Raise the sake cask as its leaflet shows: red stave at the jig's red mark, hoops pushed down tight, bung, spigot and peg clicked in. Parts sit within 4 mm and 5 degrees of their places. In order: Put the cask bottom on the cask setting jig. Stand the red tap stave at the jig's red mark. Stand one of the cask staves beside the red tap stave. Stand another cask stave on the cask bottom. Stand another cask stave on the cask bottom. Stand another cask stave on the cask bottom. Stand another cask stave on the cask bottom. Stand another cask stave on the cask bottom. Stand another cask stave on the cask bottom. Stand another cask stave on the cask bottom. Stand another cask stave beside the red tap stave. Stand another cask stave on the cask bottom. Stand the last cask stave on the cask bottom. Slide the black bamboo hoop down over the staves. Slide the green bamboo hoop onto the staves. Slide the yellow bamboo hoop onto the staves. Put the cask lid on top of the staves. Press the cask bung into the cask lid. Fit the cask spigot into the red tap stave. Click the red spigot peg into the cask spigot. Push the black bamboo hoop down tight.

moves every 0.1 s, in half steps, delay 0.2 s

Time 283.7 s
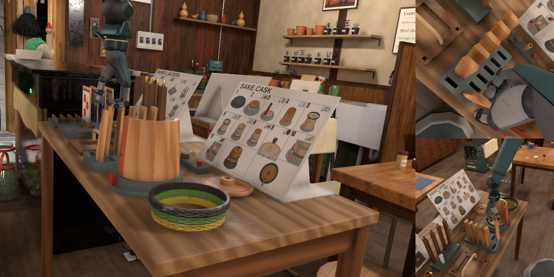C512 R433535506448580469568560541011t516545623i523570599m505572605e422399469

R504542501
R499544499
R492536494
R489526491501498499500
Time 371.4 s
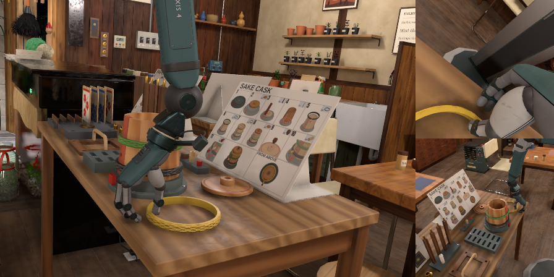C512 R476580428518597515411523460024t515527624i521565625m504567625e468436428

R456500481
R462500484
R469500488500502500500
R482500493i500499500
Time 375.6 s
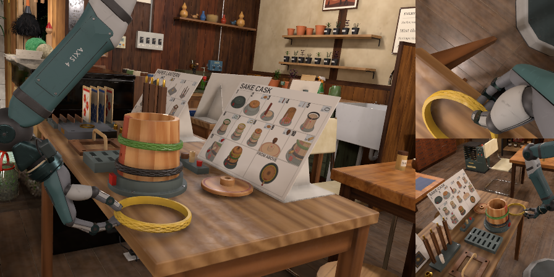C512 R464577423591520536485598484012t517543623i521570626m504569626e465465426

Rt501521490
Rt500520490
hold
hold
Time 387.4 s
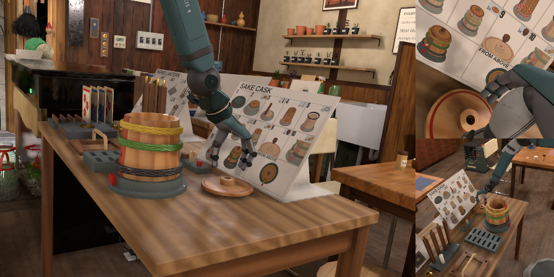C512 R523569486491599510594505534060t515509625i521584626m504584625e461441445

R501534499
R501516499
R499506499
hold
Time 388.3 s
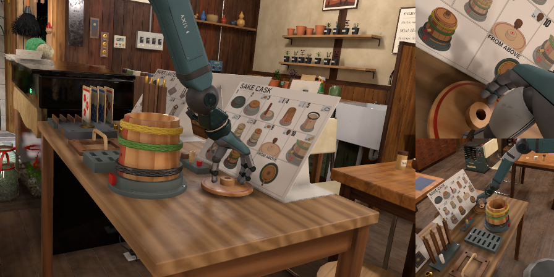C512 R523576486493599510594504534056t515511625i521583626m504582625e461448445

Rt500504500i500495500
Rt500504500i500495500m500495500
Rt500504500i500494500m500495501
Rt500504500i500494500
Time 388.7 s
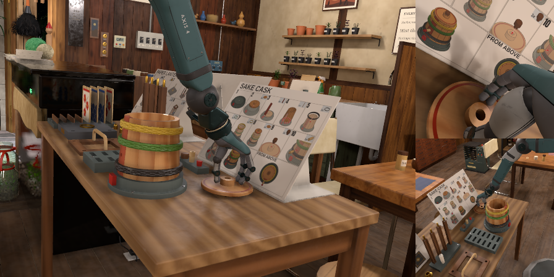C512 R523576486493599510594504534047t515516625i521577626m505579625e461448445

Rt500504500i500494500m499495501
Rt500500499i500494500m499495500
Ri500494500m500494500
Rt500499500i500494500m500494500
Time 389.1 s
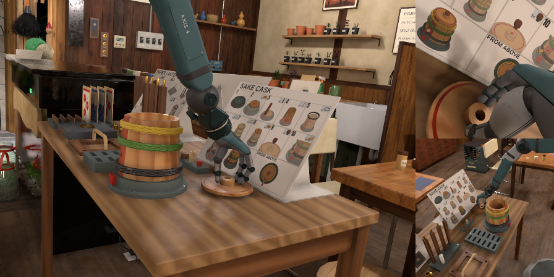C512 R524576486493599510594504534038t515519625i521570626m504576626e461448444

Ri500499499m500495500
Rm500495500
Rm500496500
Rm500496500
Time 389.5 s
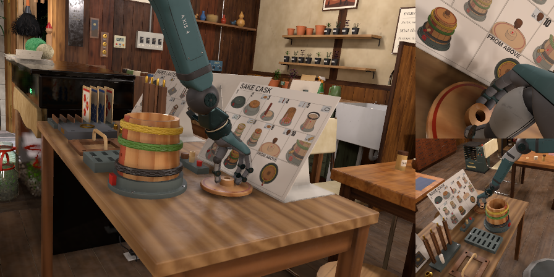C512 R523576486492599510594504534035t515518625i521566626m504569625e461449445

Ri500501501m500496501
Rm500496501
Ri500501500m500496500
Rt500507499i500497499m500500499
Rt501515498i500492498m500499499
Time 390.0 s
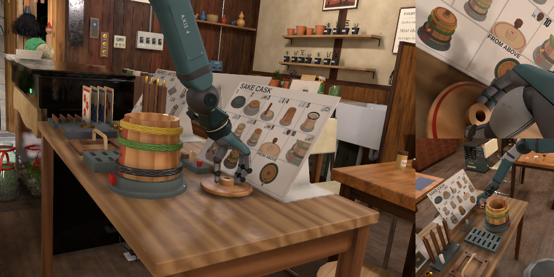C512 R523576486492599510594504534033t515518625i521568626m504564625e461449445

Rt501521495i500489497m500496498
Rt501520495i500490497m500494498
Rt501520495i499489497m500493498
Rt501519496
hold
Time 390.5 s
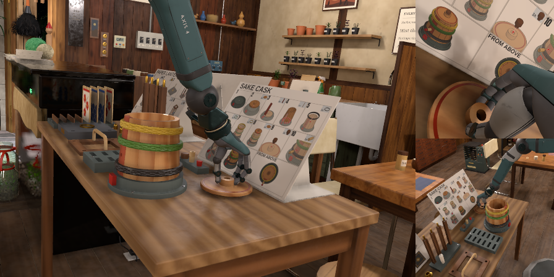C512 R523576486492599510594504534029t516521624i522565625m504565624e461449445

hold
R499488499
R496468496
R492440489t501516496i500491497
R481420477500502503500t500513497i500493498m501494498
R472406466499504504500t501515497i499492498
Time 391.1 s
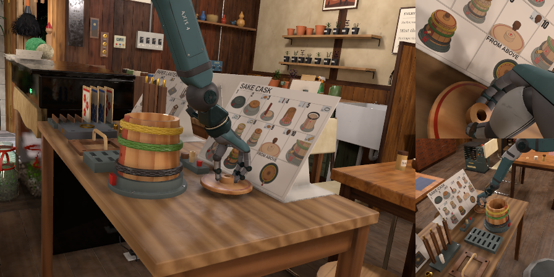C512 R523573485492599510594504534028t515522624i521565625m504565625e461445445

R464402457497504506500t501517496i499491497m501493498
R462396461496504507500t501519496i499489497m500492498
R462392473497502508500
R459394492
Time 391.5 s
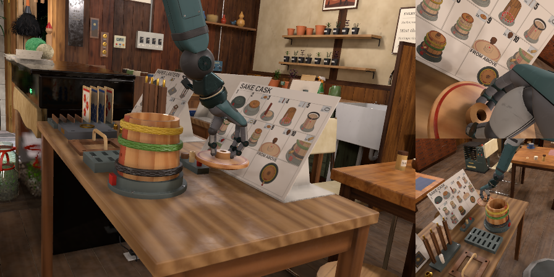C512 R517554479490599509595506531029t515521624i521565625m504565625e460423442

R450400509499494504500m501492497
R428420520499488501500
R405444525501484499500
R391468525501482496500
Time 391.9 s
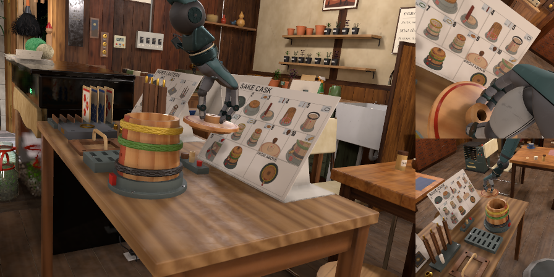C512 R508532476487599508594510532028t515522624i521565625m504565626e452400439

R387488521501482496500
R395504518503482497500
R409516516501484499500
R439522512501490499500
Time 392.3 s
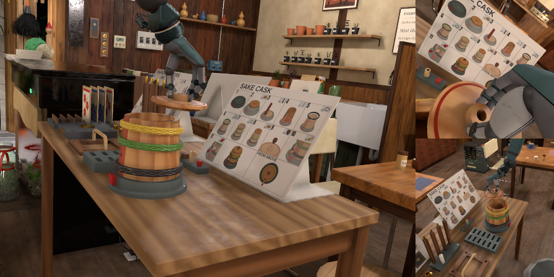C512 R486524480489599508590506543028t515522624i521565625m504565626e441388442

R467524507500494500500
R487516504
hold
hold
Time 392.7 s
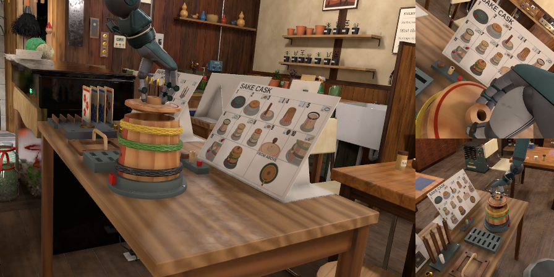C512 R473528482490599508586504551028t515522624i521564625m504565626e439390447

hold
hold
hold
R499504501499494496500
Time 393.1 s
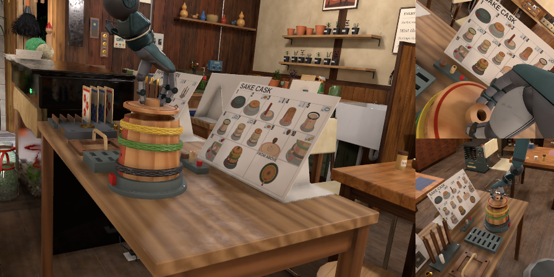C512 R472529483490599507586505551028t515522624i521564625m504565626e439390447

R499508504497488491500
R499514504497488491500
R500516503499492493500
R500518500
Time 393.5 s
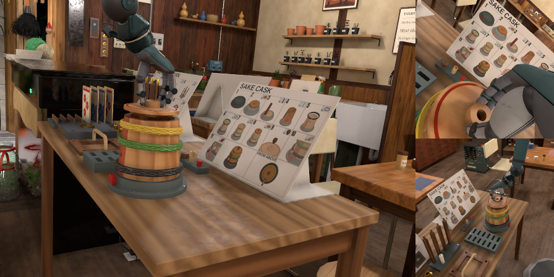C512 R472531483494600505582502557028t515522624i521564625m504565626e439392449

R499516499
R499510499
hold
hold
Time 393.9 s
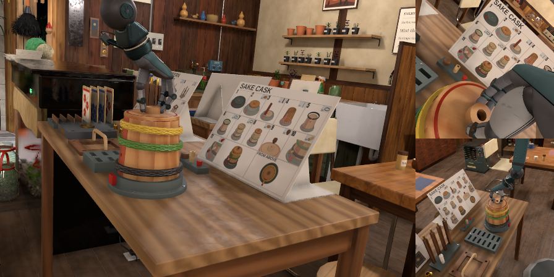C512 R472534483495600505582501558028t515522624i521565625m504565626e441395450

Rt500509498i500495498m500496498
Rt500499500i500499500m500499500
Rt500498500i500502500m500502500
Rt500496500i500504500m500504500
Rt500492500i500512500m500512500
R500500500500498500500t500493500i500513500m500513500
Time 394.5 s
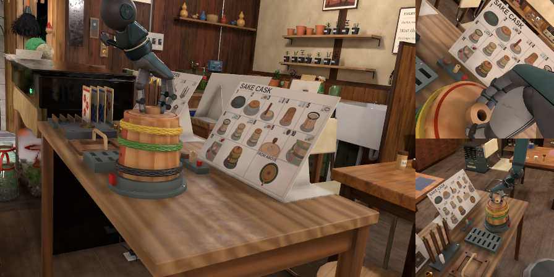C512 R472534483495600505582501558033t515519624i522567625m504567625e441395450

Rt500499500i500508500m500512500
R501500501500500500500i500502500m500508499
hold
Rm500499500
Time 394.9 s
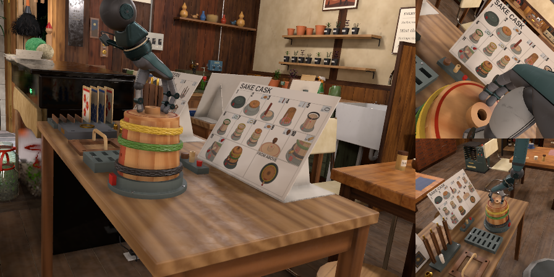C512 R472534483496600505581501558050t515514624i522578625m504580625e441395450

R499490499m500496501
R499474499m500495501
R504458510500498500500
R508448528500496500500
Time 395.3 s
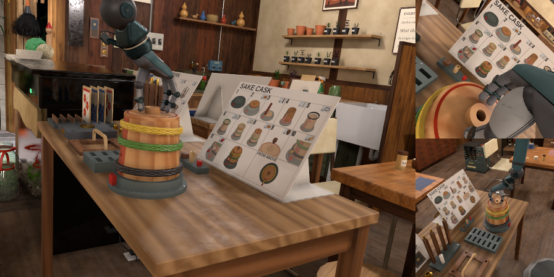C512 R472533483496600505581501558048t515516624i522578625m504580625e440394450

R519466557499490499500
R528502590497486500500
R535536608497484500500
R538554611497484497500
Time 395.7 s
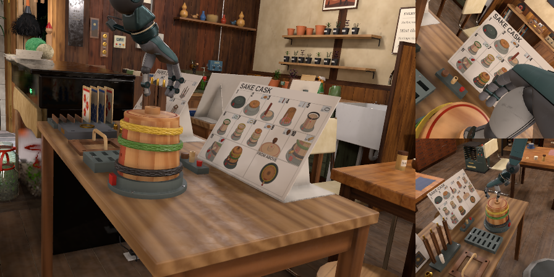C512 R475525492496600504578500562047t515516624i522578625m504577626e436388448

R535564605500486494500
R532572600503488494500
R532578597503488494500
R532582594502488493500
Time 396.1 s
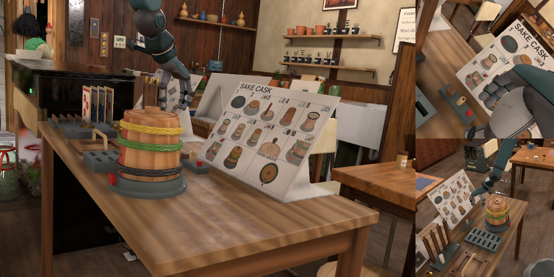C512 R484539518498600502570500571047t515516624i522578625m504577626e439409462

R531582584502490493500
R524582571503492494500
R518572550501494496500
R509556527
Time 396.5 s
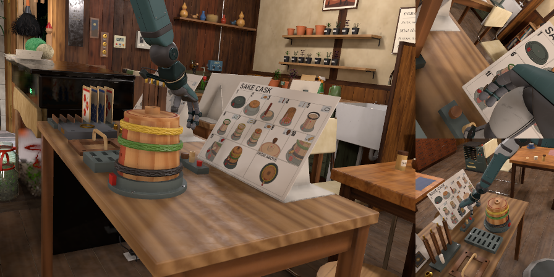C512 R490554534500600502565498576047t515516624i522578625m504577626e441428468

R504534510503498497500
R501516501
hold
hold
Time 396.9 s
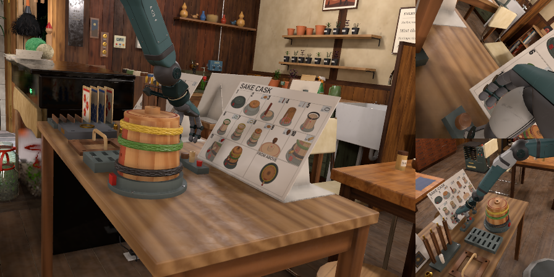C512 R492565540502600502563497578047t515516624i522578625m504577626e440445469

hold
R500510500
R500524500
R500538500
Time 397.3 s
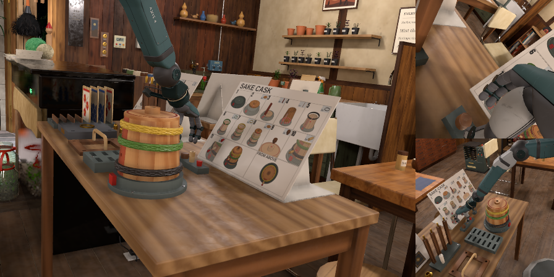C512 R492566540502600503563497578047t515516624i522578625m504577626e440447469

R501544501
R500538500
R500526500
R500514500
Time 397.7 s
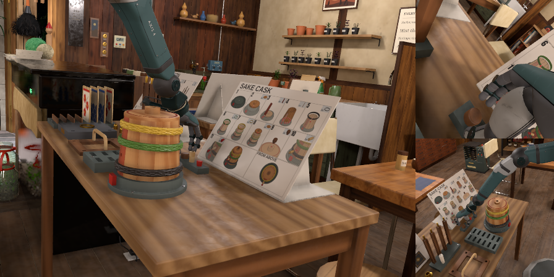C512 R492574540502600502563497578047t515516624i522578625m504577626e439457468

hold
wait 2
Rt500505500i500495500m500494500
hold
Ri500495500m500494500
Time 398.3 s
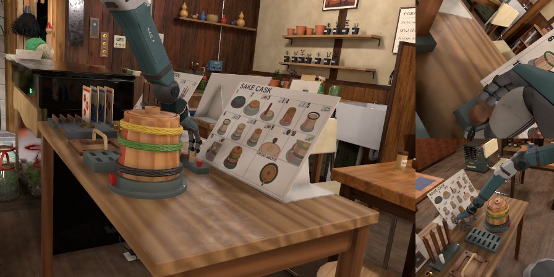C512 R492576540502600503563497578047t515516624i522578625m504577626e439459468

Rt500504500i500495500m500494500
Rt500504500i500495500m500494500
Rt500504500i500495500m500494500
Rt500505500i500495500m500494500
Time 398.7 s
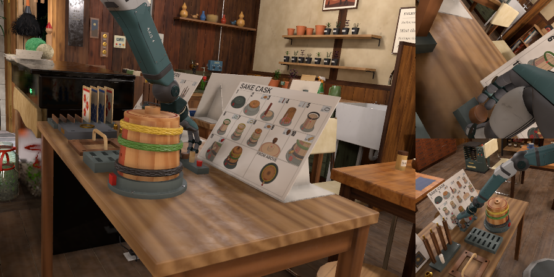C512 R492576540502600503563497578035t516521624i522572625m504570626e439459468

Rt500505500i500495500m500494500
Rt499505500i500495500m500494500
Rt499500500i500495500m500494500
Ri500494500m500499500
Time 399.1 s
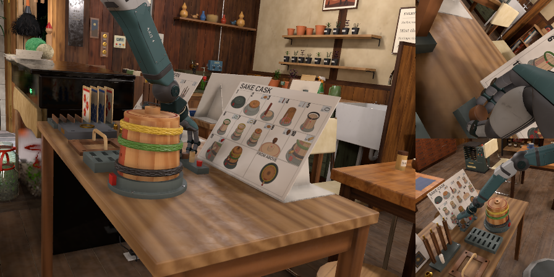C512 R492576540502600503563497578023t516525625i522565626m504563626e439459468

Rt500506499i499498499m500498499
Rt501513497i499495498m500497498
Rt502519495i499492497m500494497
Rt501513497i500493498m500495498
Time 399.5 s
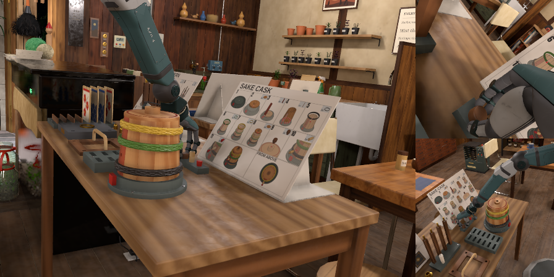C512 R492576540502600503563497578020t515526625i522562626m504560626e439459468

hold
hold
R500490500
R500478500
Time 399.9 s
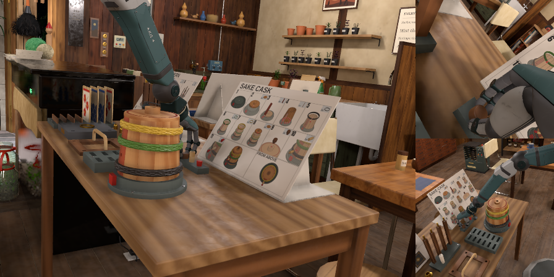C512 R492576540502600502563497578018t515528624i522562626m504560626e439459468

R499466499
R497458494
R493440479500502500500
R487422457
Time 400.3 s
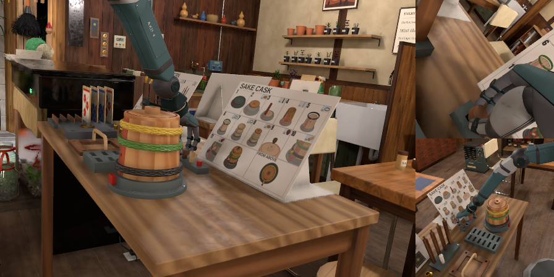C512 R492572540502600503563496578018t515528624i522562626m504560626e440453469

R478414435500504500500
R470414417500506500500t501514496i499491497m501494497
R469414410500506500500t501515495
R470412412500506500500t501516495i499490496
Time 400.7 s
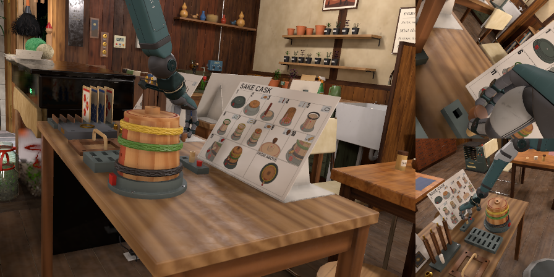C512 R488554529503600504565495576018t515528624i522562626m504560626e441424467

R470412412499506501500
R469416408499508501500
R468422403499508501500
R466430402497510503500
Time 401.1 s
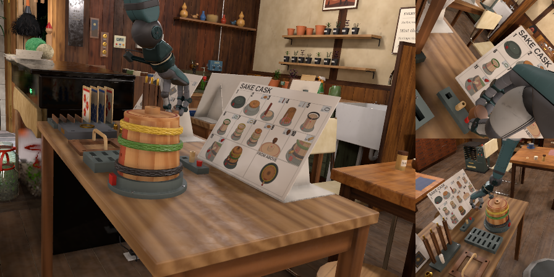C512 R482537513504600504568494573018t516528624i521562625m504560625e439406460

R468446403497510503500
R472464410497510503500
R478490435497508503500
R489510463
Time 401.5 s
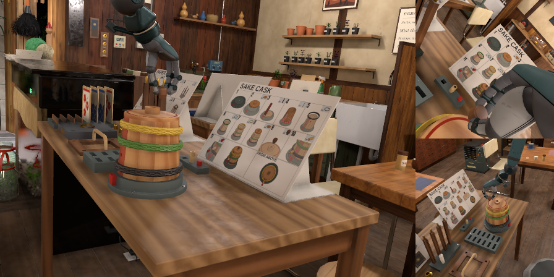C512 R475522492504600504573495569018t516528624i521562625m504560625e435387449

R497514483
hold
R500500497499500501500
hold
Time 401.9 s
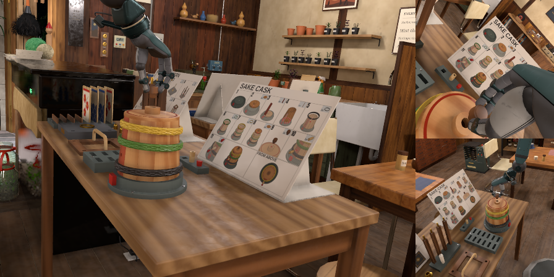C512 R472522483503600503575496566018t516528624i521562625m504560625e435385445

R501500499
hold
hold
R503512500
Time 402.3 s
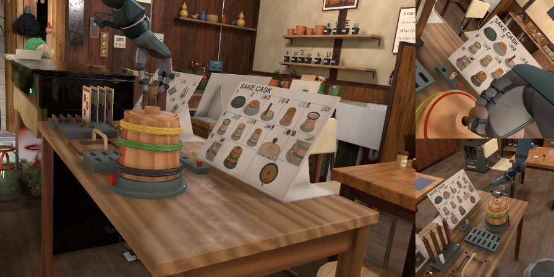C512 R472522482503600502575497566018t516528624i521562625m504560625e435385445

R503524500
R503526500
R503522500
R501516499
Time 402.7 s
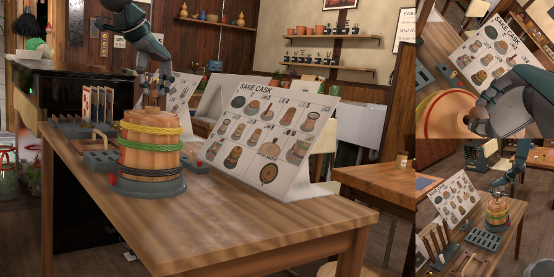C512 R472525482503600502575497566018t516528624i521562625m504560625e436387446

R499514499
R500508500
hold
hold
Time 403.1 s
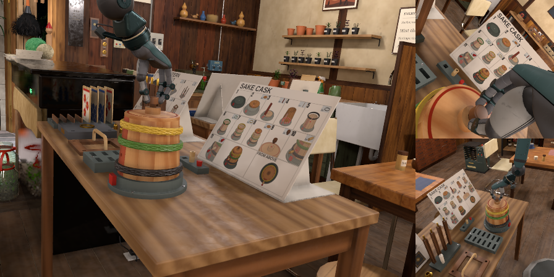C512 R472528482503600502575497566017t516528624i521562625m504560625e438390448

R500510500t501522493i499487496m500492497
R500516500t501523492i499486495
R500520500t501524492
R500522500
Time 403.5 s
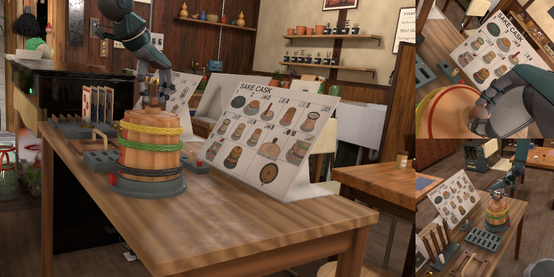C512 R472529482503600502575497566017t515528624i521562625m504560625e439391448

R500524500
R500526500
hold
hold
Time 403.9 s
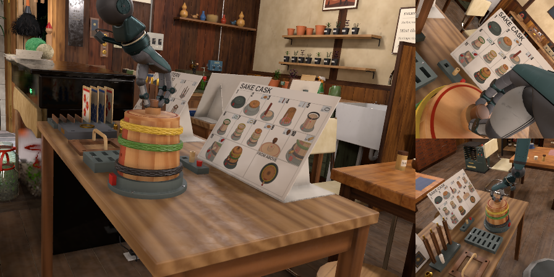C512 R472531483503600502575496566017t514528624i521561625m503559625e439393449

R500516500
R499512499
R499510499
hold
